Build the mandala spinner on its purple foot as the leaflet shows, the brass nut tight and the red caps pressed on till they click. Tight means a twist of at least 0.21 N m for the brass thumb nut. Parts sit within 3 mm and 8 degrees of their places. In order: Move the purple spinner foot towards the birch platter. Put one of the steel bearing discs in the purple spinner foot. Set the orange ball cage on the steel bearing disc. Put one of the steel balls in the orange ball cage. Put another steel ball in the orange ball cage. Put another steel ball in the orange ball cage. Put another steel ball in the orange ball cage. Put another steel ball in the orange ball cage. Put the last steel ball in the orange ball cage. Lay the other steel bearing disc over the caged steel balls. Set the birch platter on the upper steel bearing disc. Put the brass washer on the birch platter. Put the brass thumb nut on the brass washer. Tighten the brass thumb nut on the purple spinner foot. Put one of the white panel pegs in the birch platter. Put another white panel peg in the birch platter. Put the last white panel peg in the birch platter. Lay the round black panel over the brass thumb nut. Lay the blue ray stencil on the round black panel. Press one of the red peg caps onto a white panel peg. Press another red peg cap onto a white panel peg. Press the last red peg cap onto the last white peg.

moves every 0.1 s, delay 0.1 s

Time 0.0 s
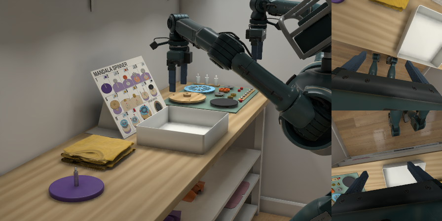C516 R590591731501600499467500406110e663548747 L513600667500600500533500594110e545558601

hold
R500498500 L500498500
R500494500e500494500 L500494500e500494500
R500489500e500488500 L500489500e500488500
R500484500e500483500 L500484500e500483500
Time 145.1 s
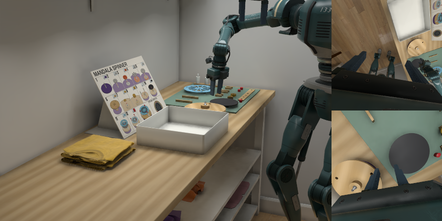C516 R564649835494599508569498572040e588570899 L584551727500600500447500585110e656509710

R524504551498486498500
R524504550498486497500
R524504550498487497500
R524504550498487497500e532465516
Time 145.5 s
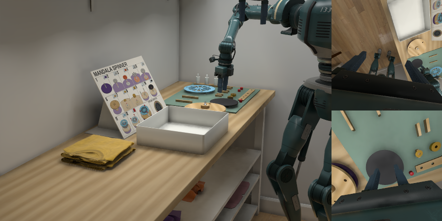C516 R575650857496600504553499585040e603555913 L584551727500600500447500585110e656509710

R523505549498487497500e529470511
R519506540499489498500
R514507529499492498500
R507504514
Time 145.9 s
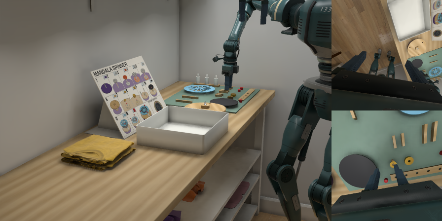C516 R584652876499600500537500593040e615542918 L584551727500600500447500585110e656509710

R502502504500499500500
hold
R500500500
R500502500
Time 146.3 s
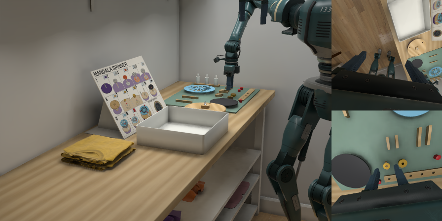C516 R586654880499600500534501594040e616540918 L584551727500600500447500585110e656509710

R501512498
R503523497501500499500
R502526497
R501521498
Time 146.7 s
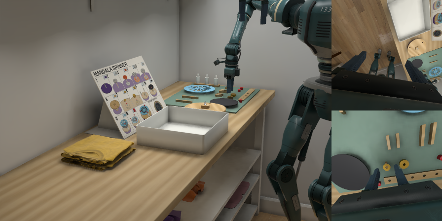C516 R587659879500600500534500594040e613544917 L584551727500600500447500585110e656509710

R500511499
hold
R501500500
hold
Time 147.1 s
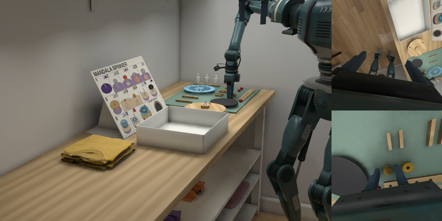C516 R587664879500600501534499594040e609548916 L584551727500600500447500585110e656509710

R500500500500500500460
hold
hold
R500500500
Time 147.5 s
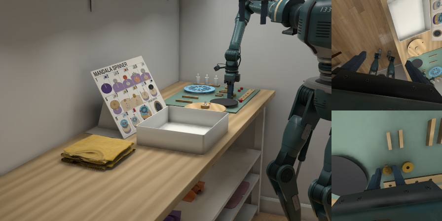C516 R587664879500600501534499594028e609548916 L584551727500600500447500585110e656509710

hold
hold
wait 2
R500489499500499500500
R498478495500498500500
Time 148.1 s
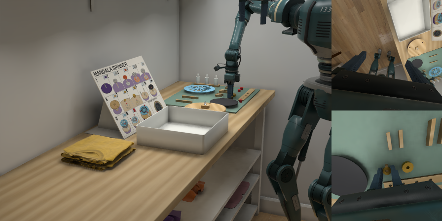C516 R587664879500600500534499594023e609548916 L584551727500600500447500585110e656509710

R492474482500495500500
R486478468500493500500
R481484458500492499500
R479489452500491499500
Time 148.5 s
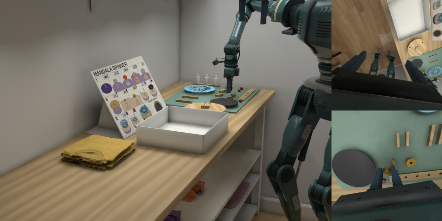C516 R584655872500600501528499596023e611546917 L584551727500600500447500585110e656509710

R479492451500491500500
R479493451499491500500
R478493450499491500500
R478494450500491500500
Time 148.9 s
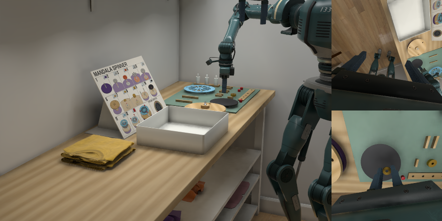C516 R575651851501600500514500599023e600558911 L584551727500600500447500585110e656509710

R478494450500491501500
R479494451500491501500e471523465
R479494451500491500500
R478494451500491500500
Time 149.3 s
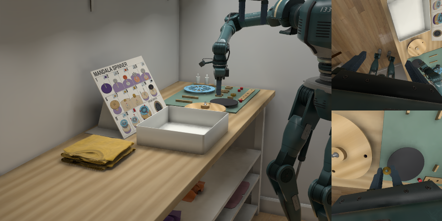C516 R567648833500600500502500600023e588570898 L584551727500600500447500585110e656509710

R479496451500491500500
R480498454499491500500
R484501462499493500500
R488503473500495501500
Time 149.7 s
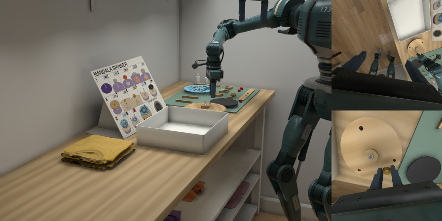C516 R557646810501600501487500599023e578577880 L584551727500600500447500585110e656509710

R494503486500497501500
hold
R500500500
hold
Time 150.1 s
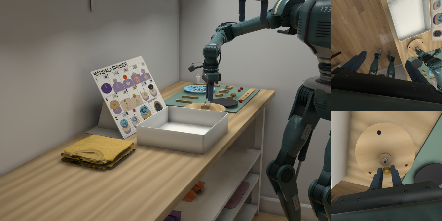C516 R553647802500600500482500598023e575579873 L584551727500600500447500585110e656509710

R499500500
R495500499
R492501499
R490502498
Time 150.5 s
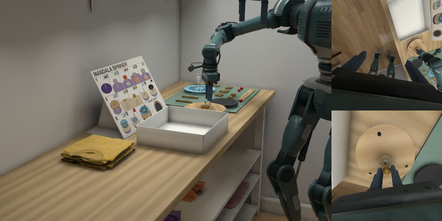C516 R552647802500600500482500598023e575580873 L584551727500600500447500585110e656509710

R490502498
R493503499
R496506500
R498508500
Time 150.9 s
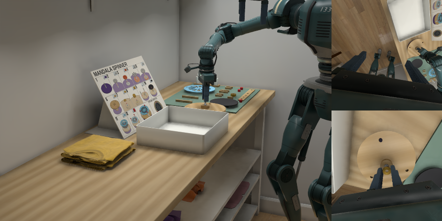C516 R549649802500600500482500598023e575580871 L584551727500600500447500585110e656509710

R499509500
R500510500
R500510500
R500506500
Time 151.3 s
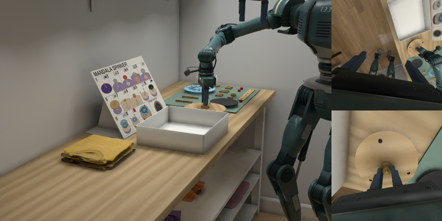C516 R548653802500600500482500598023e575581870 L584551727500600500447500585110e656509710

hold
hold
hold
R500501500500500500511
hold
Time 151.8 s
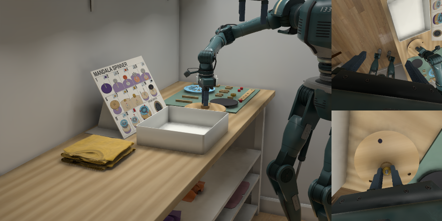C516 R548653801500600500482500598023e575582870 L584551727500600500447500585110e656509710

hold
hold
hold
hold
R501489502
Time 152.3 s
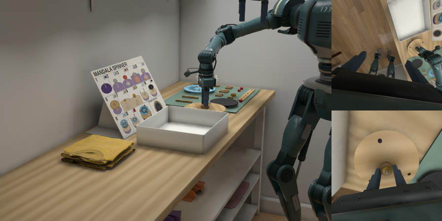C516 R548653801500600500482500598034e575582870 L584551727500600500447500585110e656509710

R503479505500498500500
R508478518500496500500
R516486533501494500500
R521494544500493500500
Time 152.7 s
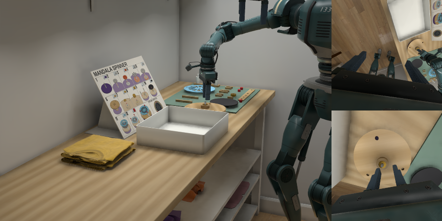C516 R551646807500600500478500598034e576579874 L584551727500600500447500585110e656509710

R524500549500492499500
R525503551500492499500
R525504550500492500500
R525506551500491500500
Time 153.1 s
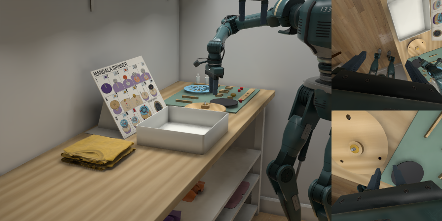C516 R561646828500600500467500594034e584572894 L584551727500600500447500585110e656509710

R525507551501491499500
R525506551501492499500
R525506551500492500500
R525506551500492500500
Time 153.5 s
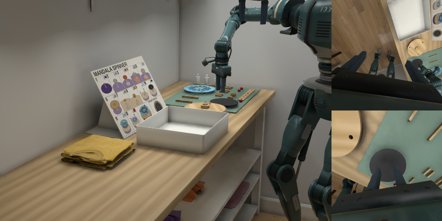C516 R572648849500600500456500590034e597561909 L584551727500600500447500585110e656509710

R525506551500492500500e532468518
R524506551501491500500e531471514
R524506551501491500500
R525507551500492499500
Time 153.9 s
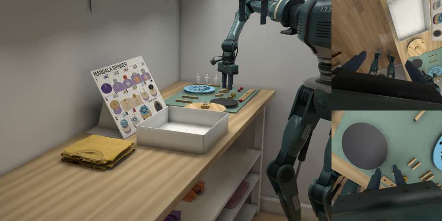C516 R582651871500600500445500583034e611547917 L584551727500600500447500585110e656509710

R524507549500492499500
R520507540500494500500
R514507528500495500500
R507504515
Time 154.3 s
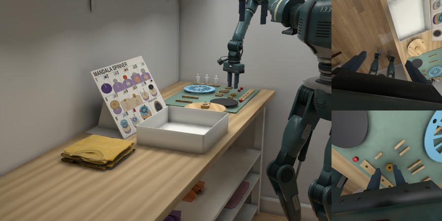C516 R591654888500600500437500578034e620536918 L584551727500600500447500585110e656509710

R502501505
hold
hold
R500500500501500500512
hold
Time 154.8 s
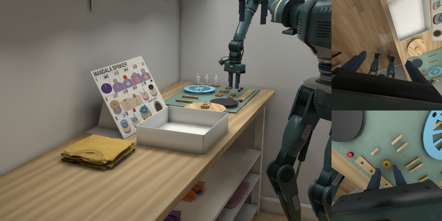C516 R593655892500600500435500576034e620535918 L584551727500600500447500585110e656509710

R500500499500500500500
hold
R500505499
R500514500
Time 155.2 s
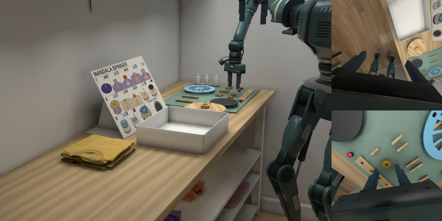C516 R593655891500600500435500576046e620535918 L584551727500600500447500585110e656509710

R500519500
R501519501
R500517500
R500515500
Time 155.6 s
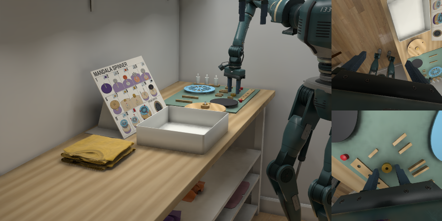C516 R593661891500600500435500576046e616540918 L584551727500600500447500585110e656509710

R500511500
hold
hold
hold
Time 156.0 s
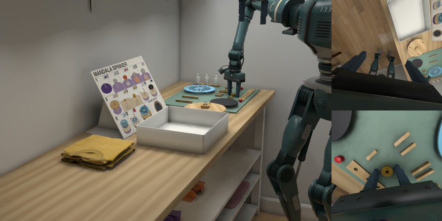C516 R593666891500600500435500576046e613543917 L584551727500600500447500585110e656509710

hold
R500500500500500500460
R500500500500500500460
R500500500500500500460
R500500500500500500465
hold
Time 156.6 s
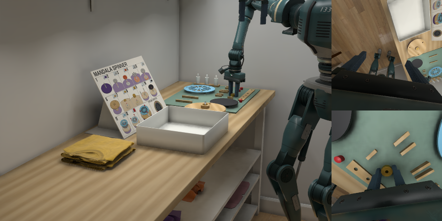C516 R593666891500600500435500576030e614543917 L584551727500600500447500585110e656509710

hold
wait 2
R499488499
R498476497500498500500
R493473485500494500500
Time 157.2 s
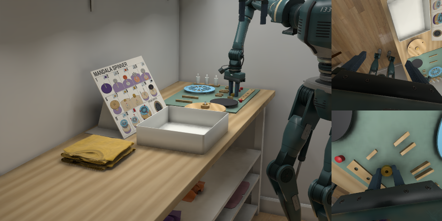C516 R593664891500600500436500576029e614542918 L584551727500600500447500585110e656509710

R486476471500491500500
R479482460500489499500
R476487454500488499500
R475490452500488500500
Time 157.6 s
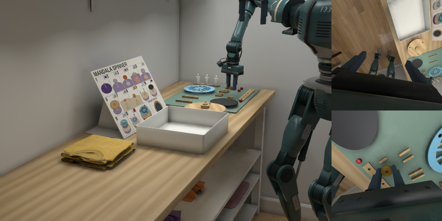C516 R589655883500600500428500570029e615540918 L584551727500600500447500585110e656509710

R475492452500488500500
R475493451500488500500
R475493452500488500500
R475493452500488501500
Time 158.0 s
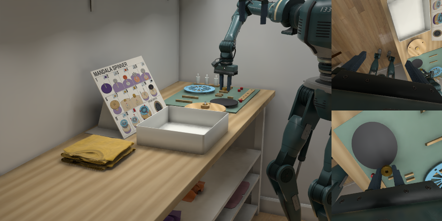C516 R577651860501600501416500554029e605552914 L584551727500600500447500585110e656509710

R475493452500487501500
R475493451500487500500e470529472
R476493451499488500500e470525467
R475493452499488500500e471521464
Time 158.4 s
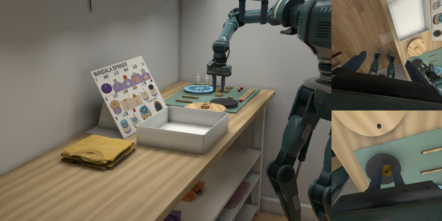C516 R566648840500600501407500537029e593565904 L584551727500600500447500585110e656509710

R476494453500488500500
R475495452500488500500
R477498454500488500500
R481501463500490500500
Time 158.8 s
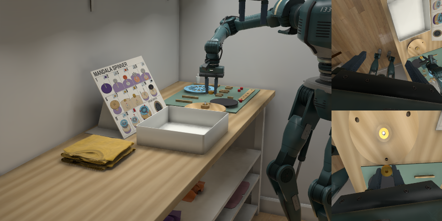C516 R555645820500600501402500519029e581574888 L584551727500600500447500585110e656509710

R487503474500493501500
R493502487
hold
R500500500
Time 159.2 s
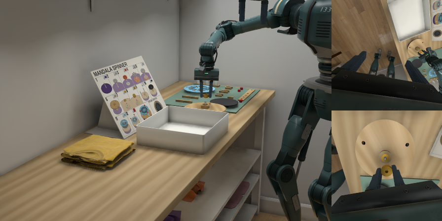C516 R550646808500600501400500509029e576578876 L584551727500600500447500585110e656509710

hold
R500500500
hold
R500500497
R499500492
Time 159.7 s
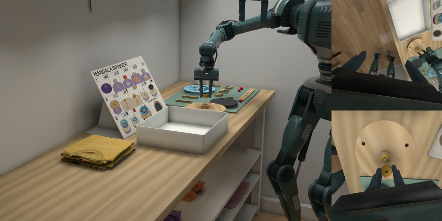C516 R549646807500600501400500509029e576578876 L584551727500600500447500585110e656509710

R499501489
R499502489
R499504491
R499506493
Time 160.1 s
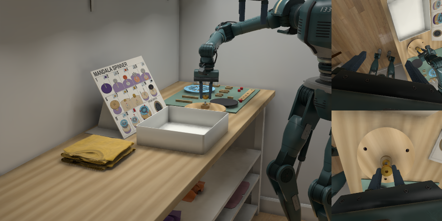C516 R549647804500600501400500509029e575579873 L584551727500600500447500585110e656509710

R499507496
R500507499
R500507500
R500507500
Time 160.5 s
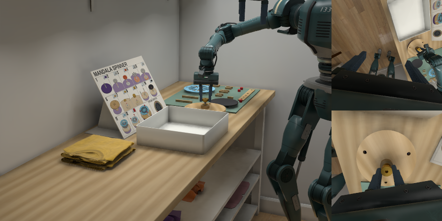C516 R549650802500600501400499509029e575580871 L584551727500600500447500585110e656509710

R500505500
hold
R500502500
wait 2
R500502500500513500500
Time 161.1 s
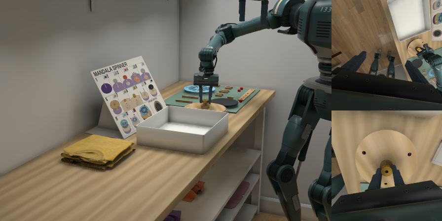C516 R549651802499600501400499509029e575581870 L584551727500600500447500585110e656509710

R500502500500527500500
R500502500499540500500
R500502500499549501500
R500502500499554501500
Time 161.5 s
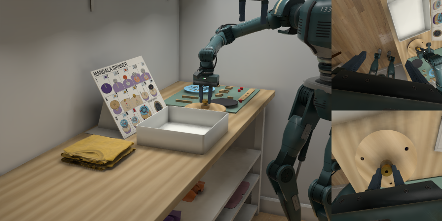C516 R549651802500600501409500541029e575582870 L584551727500600500447500585110e656509710

R500502500499554500500
R500502500500554500500
R500502501500554501500
R499502501499555501500
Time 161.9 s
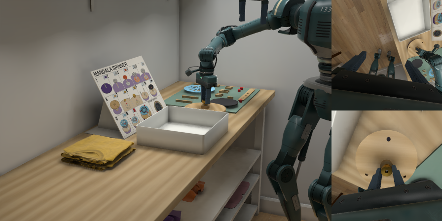C516 R549651801500600500464500593029e576584870 L584551727500600500447500585110e656509710

R499502501499554501500
R499502501500554501500e502504500
R500502501500554500500
R500502501499554501500
